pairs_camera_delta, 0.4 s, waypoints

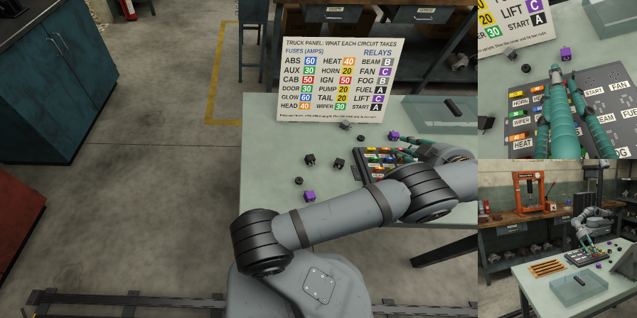R 543 -39 749, 3 -30 95, 88 -44 -17, 39. Base. Head 2 54. Camera 646, 0 -59 -81

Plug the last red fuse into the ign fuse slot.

position x=+1 y=-9 z=-11 rotation rx=+0.0 ry=-0.1 rz=+0.1 | head pan=-0.1 tilt=+0.0
